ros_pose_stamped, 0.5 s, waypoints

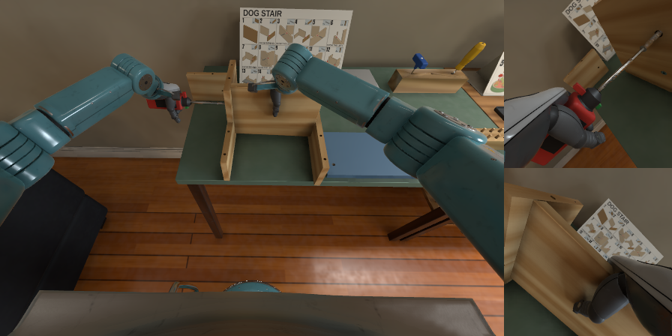R 656 -65 935, 2 0 -100, 100 -3 2, 11, tips 16 23 124, 21 49 125, 5 50 125. L 661 258 899, -4 1 -100, -100 6 4, 0, tips 20 -24 126, 20 -37 102, 5 -34 91. Base. Camera 133 1 1366, 56 1 -83, 2 -100 0
right_pose: {position: {x: 0.6558, y: -0.0654, z: 0.9352}, orientation: {x: 0.718, y: 0.696, z: 0.008, w: 0.006}}
right_gripper: {position: 0.0112}
right_thumb: {thumb_x: 0.0162, thumb_y: 0.0232, thumb_z: 0.1238}
right_index: {index_x: 0.0212, index_y: 0.0492, index_z: 0.1251}
right_middle: {middle_x: 0.0048, middle_y: 0.0496, middle_z: 0.1248}
left_pose: {position: {x: 0.6605, y: 0.2576, z: 0.8995}, orientation: {x: 0.684, y: -0.729, z: -0.016, w: 0.013}}
left_gripper: {position: 0.0000}
left_thumb: {thumb_x: 0.0204, thumb_y: -0.0244, thumb_z: 0.1262}
left_index: {index_x: 0.0199, index_y: -0.0374, index_z: 0.1020}
left_middle: {middle_x: 0.0052, middle_y: -0.0341, middle_z: 0.0909}
base: {forward: 0.0000, left: 0.0000, turn_left: 0.000}

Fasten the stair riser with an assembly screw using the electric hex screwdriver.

right_pose: {position: {x: 0.6560, y: -0.0654, z: 0.9327}, orientation: {x: 0.722, y: 0.692, z: 0.004, w: 0.001}}
right_gripper: {position: 0.0000}
right_thumb: {thumb_x: 0.0208, thumb_y: 0.0680, thumb_z: 0.1034}
right_index: {index_x: 0.0173, index_y: 0.0194, index_z: 0.1062}
right_middle: {middle_x: 0.0051, middle_y: 0.0342, middle_z: 0.1155}
left_pose: {position: {x: 0.6606, y: 0.2516, z: 0.8995}, orientation: {x: 0.683, y: -0.730, z: -0.017, w: 0.012}}
left_thumb: {thumb_x: 0.0245, thumb_y: -0.0411, thumb_z: 0.1239}
left_index: {index_x: 0.0189, index_y: -0.0308, index_z: 0.0967}
left_middle: {middle_x: 0.0043, middle_y: -0.0269, middle_z: 0.0746}
